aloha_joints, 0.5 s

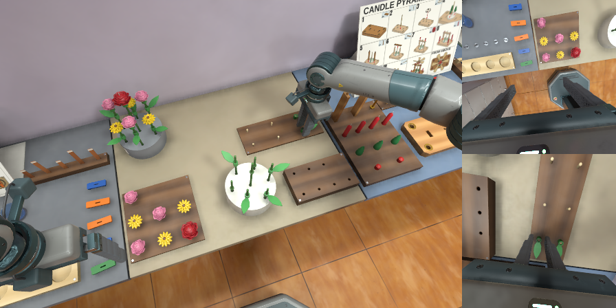R joints 96 34 -108 73 -81 77 -53, 727 -277 30, 0 -1 -100, 100 2 0, 30. L joints -19 129 27 124 123 -73 45, 442 354 245, 0 0 -100, 0 -100 0, 128. Torso joints 596. Base. Camera 298 90 793, 47 -12 -88, -29 -96 -2
[-0.326, 2.243, 0.473, 2.171, 2.139, -1.274, 0.786, 1.00, 1.675, 0.590, -1.888, 1.280, -1.418, 1.347, -0.928, 0.23, 0.596, 0.000, 0.000, 0.000]

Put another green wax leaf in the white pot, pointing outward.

[-0.326, 2.243, 0.473, 2.171, 2.139, -1.274, 0.786, 1.00, 1.665, 0.589, -1.890, 1.279, -1.423, 1.338, -0.927, 0.23, 0.596, 0.000, 0.000, 0.000]
